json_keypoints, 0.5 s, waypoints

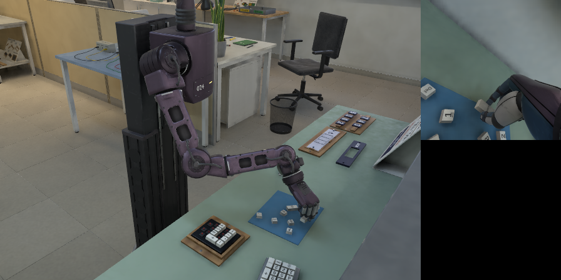R 542 -74 799, 3 -1 -100, 95 -32 4, 5, tips 12 26 104, 13 51 105, 5 36 60, -9 34 53, -18 33 48. Base. Camera 735 -940 1502, -47 75 -47, 85 53 1
{"arm": {"points": [537.6, -72.6, 918.7, 529.8, -70.2, 798.3, 553.5, -78.1, 799.2], "thumb": [12.5, 26.2, 104.4], "index": [13.0, 51.2, 105.5], "middle": [5.2, 36.4, 59.9], "ring": [-8.6, 34.0, 53.3], "little": [-17.5, 32.7, 48.0]}, "base": [0.0, 0.0, 0.000]}

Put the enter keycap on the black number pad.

{"arm": {"points": [517.5, -97.9, 948.7, 511.8, -96.9, 828.4, 531.5, -100.3, 829.1], "thumb": [12.8, 30.0, 103.1], "index": [13.9, 48.0, 104.1], "middle": [5.1, 36.1, 60.4], "ring": [-8.7, 34.1, 53.2], "little": [-17.2, 32.7, 47.8]}, "base": [0.4, -0.1, -0.001]}
